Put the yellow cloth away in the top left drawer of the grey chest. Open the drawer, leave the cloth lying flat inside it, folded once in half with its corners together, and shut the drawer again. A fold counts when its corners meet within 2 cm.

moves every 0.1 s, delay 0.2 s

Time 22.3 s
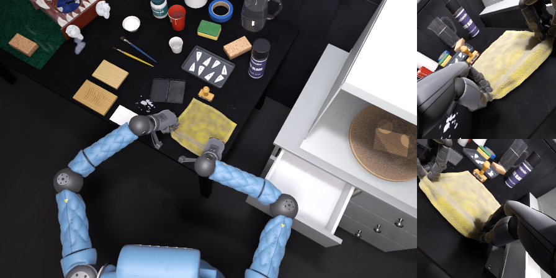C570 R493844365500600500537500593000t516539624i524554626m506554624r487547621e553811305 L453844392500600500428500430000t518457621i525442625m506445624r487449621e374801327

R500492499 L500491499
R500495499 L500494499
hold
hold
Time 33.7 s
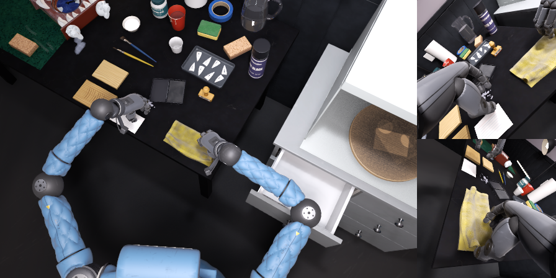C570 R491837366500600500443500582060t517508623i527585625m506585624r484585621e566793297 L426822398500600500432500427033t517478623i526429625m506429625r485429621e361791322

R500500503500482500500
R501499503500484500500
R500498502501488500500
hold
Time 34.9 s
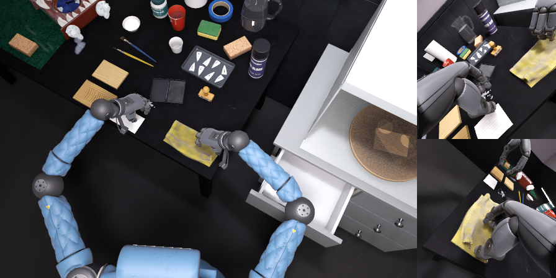C570 R491840369500600500416500554052t517513623i527582625m506581625r484581621e563799300 L426822398500600500432500427033t517478623i526429625m506429625r485429621e361791322

R500515500t500504500i500495500m500495500r500495500
R500510499t500504500i499494500m500495500r500495500e497503502
R500504499t500504500i499494500m500495500r500495500e497500502
R501500499t500504500i499494499m500495500r500495500
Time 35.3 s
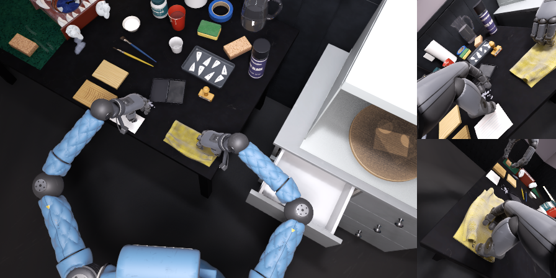C570 R492847370500600500416500554043t517517623i526576625m506576624r485576621e563803300 L426822398500600500432500427033t517478623i526429625m506429625r485429621e361791322

Rt500504500i499493499m500495500r500495500
Rt500504500m500495500r500495500
Rt500504500i500496500m500495500r500495500
Rt500504500i500496500m500495500r500496500
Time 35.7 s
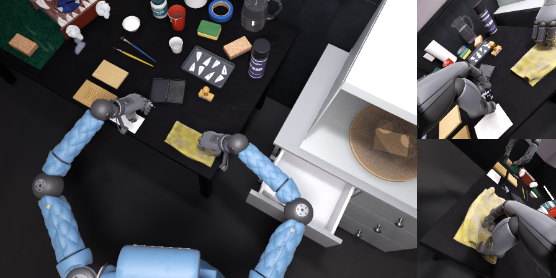C570 R492849370500600500416500554032t517521624i526569624m506569624r485570621e563802300 L426822398500600500432500427033t517478623i526429625m506429625r485429621e361791322

Rt500505500i500496500m500495500r500495500
Rt500505500i500496500m500495500r500495500
Rt500505500i500496500m500495500r500495500
Rt500505500i500496500m500495500r500495500
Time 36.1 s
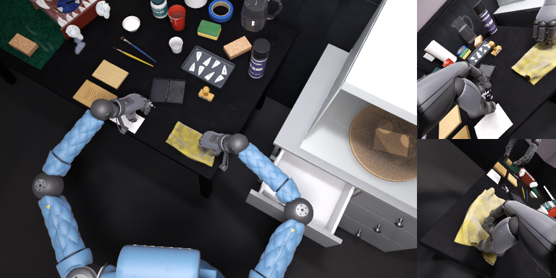C570 R492849370500600500416500554023t517525624i525564624m506564625r486564621e563802300 L426822398500600500432500427033t517478623i526429625m506429625r485429621e361791322

Rt500505500i500495500m500495500r500495500
Rt500506500i500495500m500495500r500495500
Rt500506500i500495500m500494500r500495500
Rt500507500i499494500m500494500r500495500
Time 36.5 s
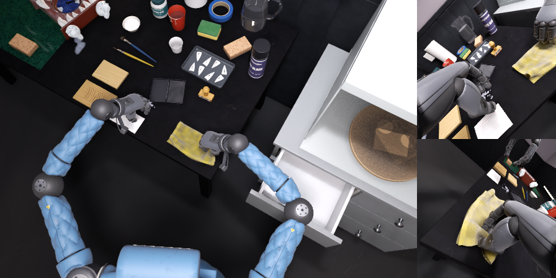C570 R492848370500600500416500554012t517530624i525560625m506558625r486557621e563802300 L426822398500600500432500427033t517478623i526429625m506429625r485429621e362791322

Rt500508499i499494499m500493499r500495500
Rt500504499i499492499m500492499r500495500
R500499499i499492498m500497498
R500497499t501514496m500495497
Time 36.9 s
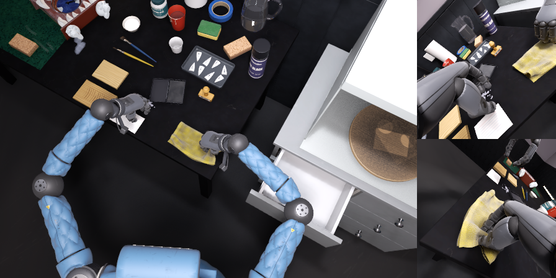C570 R492848370500600500416500554006t517532625i524556626m506554626r487551621e563802300 L426822398500600500432500427033t517478623i526429625m506429625r485429621e362791322

R500494499t503529490i499487494m500492495r500499500
R500488499t505541482i498480490m500487493
R500483498t506543479i498478488m500486492
R500481498
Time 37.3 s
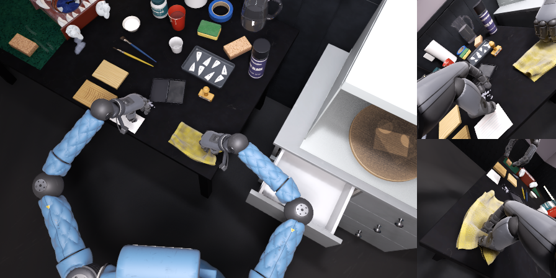C570 R492847370500600500416500554004t516532625i524553625m506553626r487548621e563802300 L426822398500600500432500427033t517478623i526429625m506429625r485429621e362791322

R500481499i498478489
R500486499m500485492
R500490499
hold
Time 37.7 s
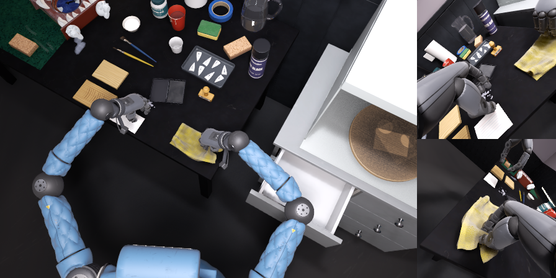C570 R492840370500600500416500554003t516534624i524553625m506553626r487548621e563799300 L426822398500600500432500427033t517478623i526429625m506429625r485429621e361791322

hold
hold
hold
R501493498
R503486498
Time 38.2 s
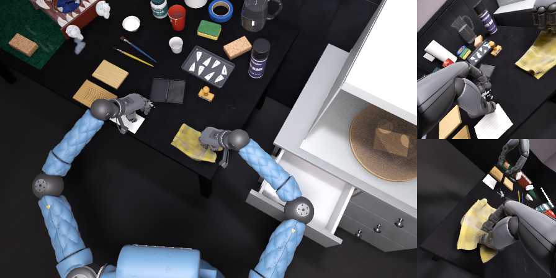C570 R492838370500600500416500554003t516534624i524553625m506553626r487548621e562798300 L426822398500600500432500427033t517478623i526429625m506429625r485429621e361791322

R504476499
R505468499
R506461498e496481500
R508457498
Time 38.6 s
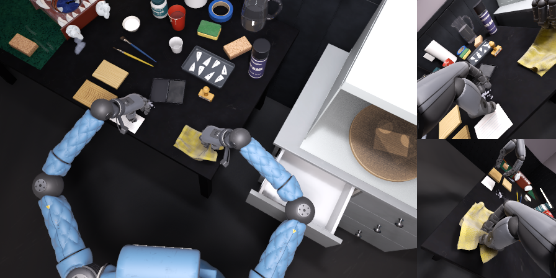C570 R493833370500600500416500554003t516534624i524553625m506553626r487548621e563796300 L426822398500600500432500427033t517478623i526429625m506429625r485429621e361791322

R512455497
R518459494
R529468490
R538477487
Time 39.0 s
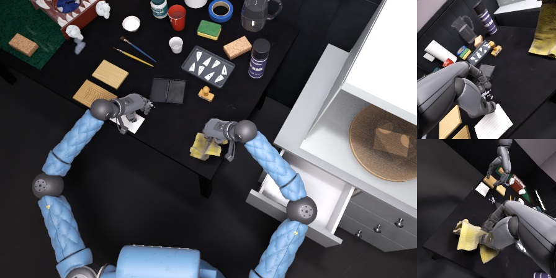C570 R496815369500600500416500554003t516534624i524553625m506553626r487548621e562787299 L426822398500600500432500427033t517478623i526429625m506429625r485429621e361791322

R543489484e523498483
R545497483
R546501483
R546502483
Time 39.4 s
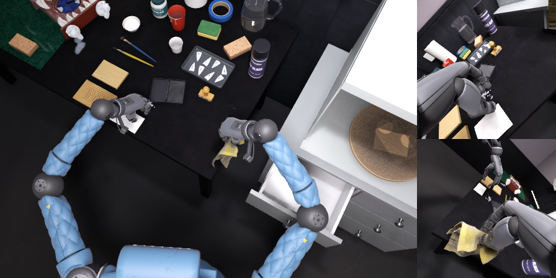C570 R512805364500600500416500554003t516534624i524553625m506553626r487548621e571784292 L426822398500600500432500427033t517478623i526429625m506429625r485429621e362791322

R546502483
R546502482e519505478
R545504483
R543507483
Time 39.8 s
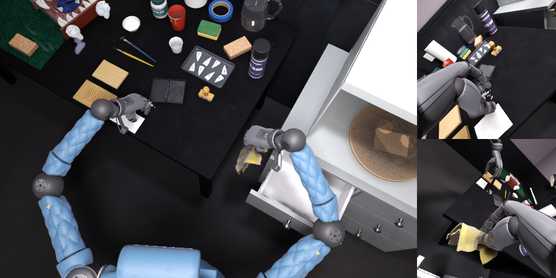C570 R532806357499600501416499554003t516534624i524553625m506553626r487548621e582788281 L426822398500600500432500427033t517478623i526429625m506429625r485429621e361791322

R538516486
R532524488
R523530491
R515534493
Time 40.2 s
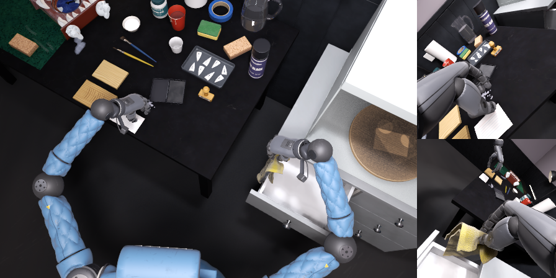C570 R551811350499600500416499554003t516534624i524553625m506553626r487548621e590792271 L426822398500600500432500427033t517478623i526429625m506429625r485429621e362791322

R507536496500500499500e505512491
R503537497e503510495
R501537498
R501536498
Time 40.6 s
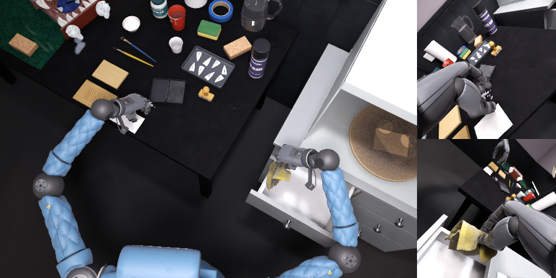C570 R558826347500600500416500554003t516534624i524553625m506553626r487548621e594798264 L426822398500600500432500427033t517478623i526429625m506429625r485429621e362791322

R504536496
R509534494
R518527488
R527520483
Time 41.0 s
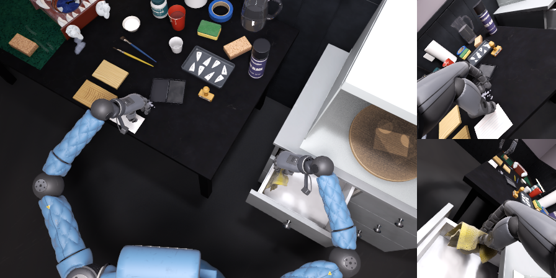C570 R560843346500600500416500554003t516534624i524553625m506553626r487548621e595803261 L426822398500600500432500427033t517478623i526429625m506429625r485429621e362791322

R531517480
R531518481
R528521483
R524523485
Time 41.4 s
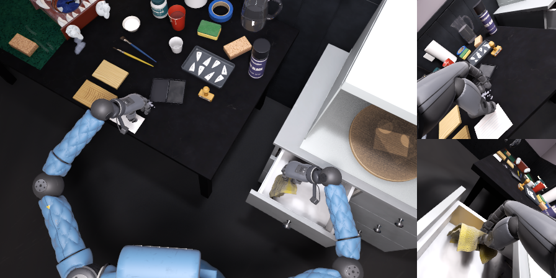C570 R570854340500600500416500554003t516534624i524553625m506553626r487548621e597806253 L426822397500600500432500427033t517478623i526429625m506429625r485429621e362791322

R521524486499500499500
R520524487
R519525487499500498500e500502498
R520525487499500498500
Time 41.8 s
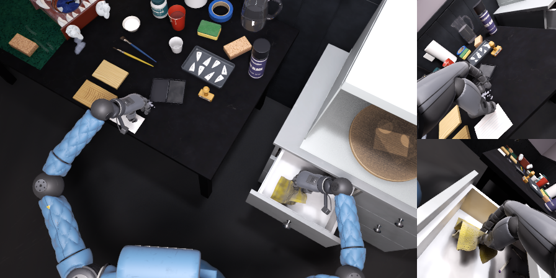C570 R582865333500600500416500554003t516534624i524553625m506553626r487548621e599808247 L426822398500600500432500427033t517478623i526429625m506429625r485429621e362791322

R520524488499500498500
R519525487498500497500
R518524488
R517523489499500498500
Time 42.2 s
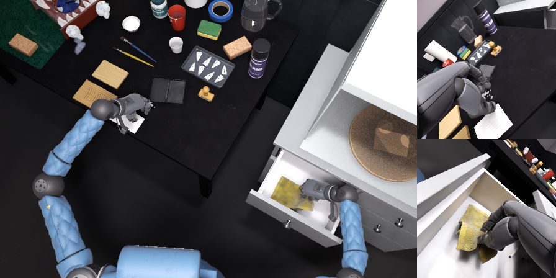C570 R591876328503600498416503554003t516534624i524553625m506553626r487548621e599810245 L426822398500600500432500427033t517478623i526429625m506429625r485429621e362791322

R514520491499500498500
R511515492
R508510494
R506506496
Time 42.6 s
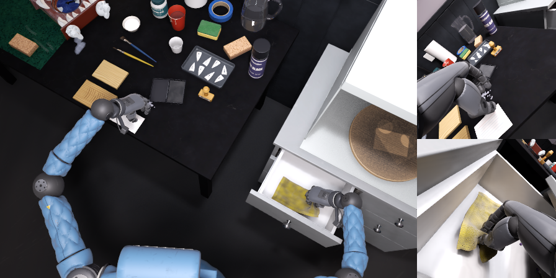C570 R599887323505600496416507554003t516534624i524553625m506553626r487548621e598812245 L426822398500600500432500427033t517478623i526429625m506429625r485429621e362791322

R502503498
R500500498
hold
hold
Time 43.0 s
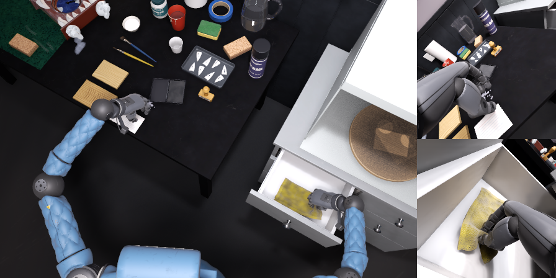C570 R602891321506600496416507554003t516534624i524553625m506553626r487548621e598814246 L426822398500600500432500427033t517478623i526429625m506429625r485429621e362791322

hold
hold
R499498500
R498498500
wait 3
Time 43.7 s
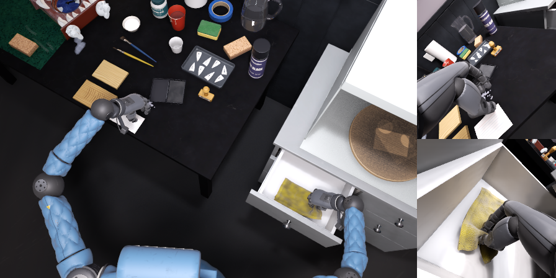C570 R601891321506600496416507554003t516534624i524553625m506553626r487548621e598814246 L426822398500600500432500427033t517478623i526429625m506429625r485429621e362791322

Rt506537483i498481491m500488494r500502500
Rt503518493i500496497m500500497r499511501
Rt501495499i501515501m500516500r498524502
Rt501487500i502517500m500518499r499516500
Rt501484500i502517499m500516499
Rt500489500i501509499m500507499r499505498
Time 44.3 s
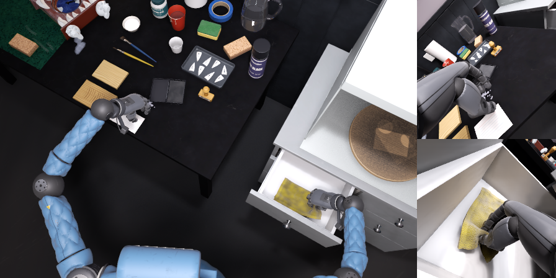C570 R601891321506600496416507554007t516535623i524558625m506559625r486559622e598814246 L426822398500600500432500427033t517478623i526429625m506429625r485429621e362791322

Rt500497500i500503500m500501500
Ri500499500
Rt500501500r500502500
hold
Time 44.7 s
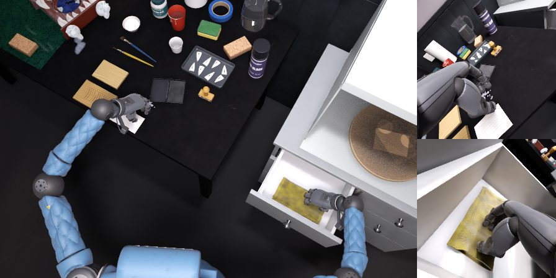C570 R601891321506600496416507554036t517520624i526573625m506573624r485571621e598814246 L426822398500600500432500427033t517478623i526429625m506429625r485429621e362791322

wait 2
R499495499
R500489499
R501483498
R500479498
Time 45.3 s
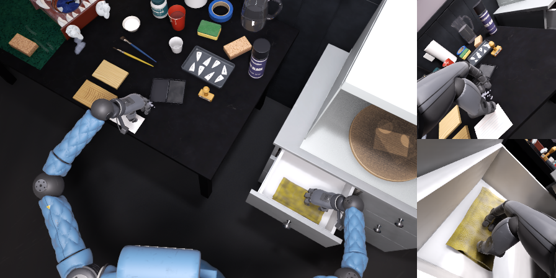C570 R601890321506600496416507554034t517521624i526572625m506572625r485572621e598814246 L426822398500600500432500427033t517478623i526429625m506429625r485429621e362791322

R500472499
R500463498501501501500
R498455498502502502500
R498451498502502503500
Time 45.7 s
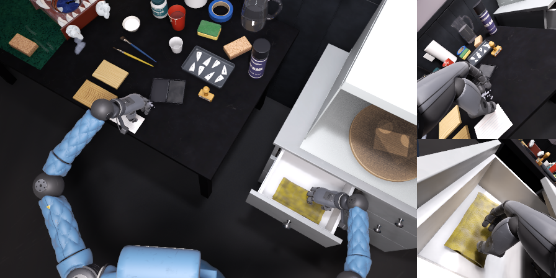C570 R602878321505600497417506555034t517521624i526572625m506572625r485572621e599809242 L426822398500600500432500427033t517478623i526429625m506428625r485429621e362791322

R498451498501502503500
R498454498501502502500
R498462498501502502500
R498473498
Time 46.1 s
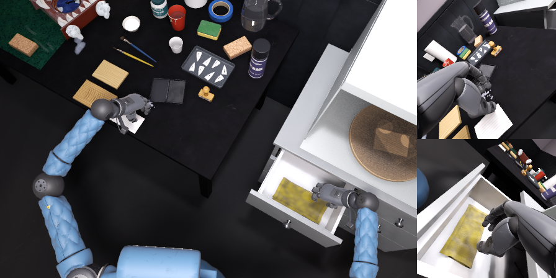C570 R601860320502600499418502557034t517521624i526572625m506572625r485572621e600806238 L426822398500600500432500427033t517478623i526429625m506429625r485429621e362791322

R499484499501501501500
hold
R499497499500500500500
hold
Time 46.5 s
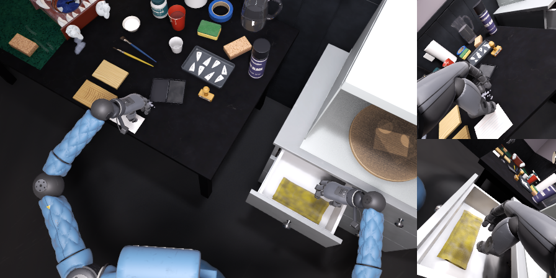C570 R601850320500600500419500559034t517521624i526572625m506572625r485572621e600804236 L426822398500600500432500427033t517478623i526429625m506429625r485429621e362791322

hold
R496498491503498498500
R493497482506497495500
R490496471509495492500
R487496464511493490500e496491452 Le503501502
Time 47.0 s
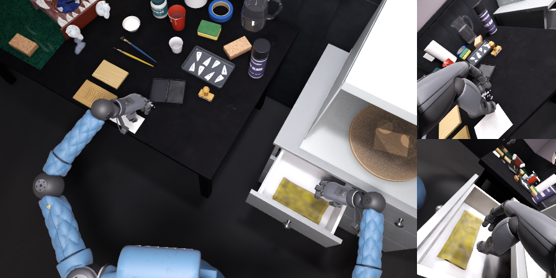C570 R600850319501600502418500558034t517521624i526572625m506572625r485572621e600803234 L426822398500600500432500427033t517478623i526429625m506429625r485429621e362791322

R486495460512492489500e492494449
R486495460512492489500e487493446
R486496459512492489500
R486497460512492489500
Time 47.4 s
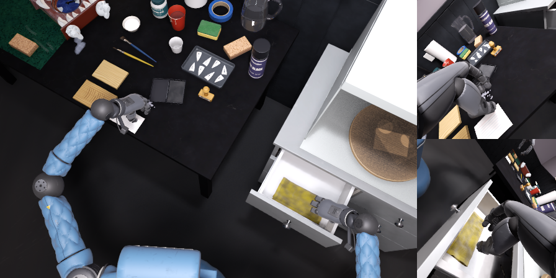C570 R596848305515597518414504550034t517521624i526572625m506572625r485572621e598799212 L426822397500600500432500427033t517478623i526429625m506429625r485429621e362791322

R488498462512492489500
R489502464512493489500
R492508470512493489500
R496515476512492489500
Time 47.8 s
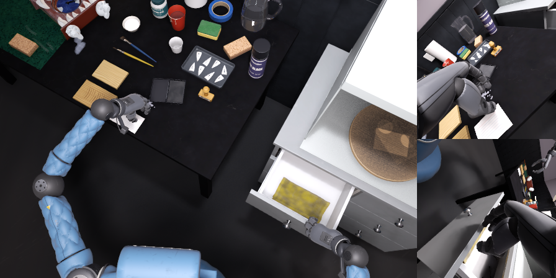C570 R590848287530586540409512540034t517521624i526572625m506572625r485572621e584796183 L426822397500600500432500427033t517478623i526429625m506429625r485429621e362791322

R501524484512493489500e480518477
R505531490512493488500e485522485
R507536494511493488500e489524490
R509536497510494489500
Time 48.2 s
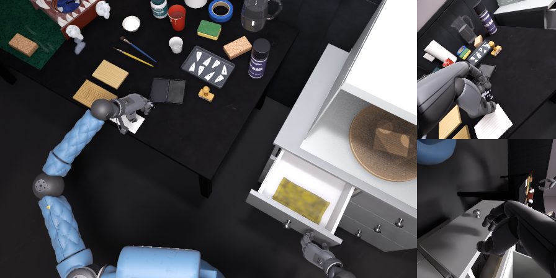C570 R589854279537573557408520534034t517521624i526572625m506572625r485572621e575801173 L426822397500600500432500427033t517478623i526429625m506429625r485429621e362791322

R509525504507496492500
R508512509504498495500
R506503509
R504499506
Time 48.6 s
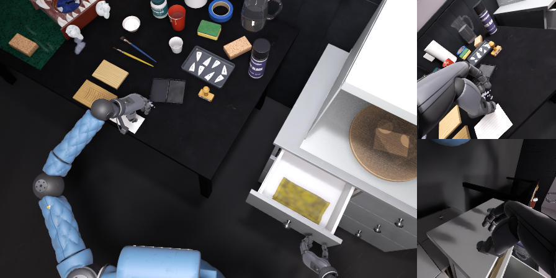C570 R593868279542557570410530530034t517521624i526572625m506572625r485572621e572811171 L426822397500600500432500427033t517478623i526429625m506429625r485429621e362791322

R504498506
R505498509
R507499512
R509499515
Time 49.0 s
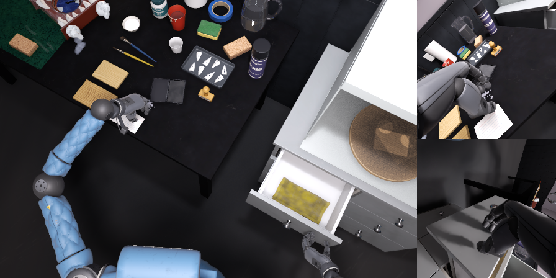C570 R595869283543556571410531530034t517521624i526572625m506572625r485572621e575812174 L426822398500600500432500427033t517478623i526429625m506429625r485429621e362791322

R511498517r500500501
R512498519
R513499523
R515499525
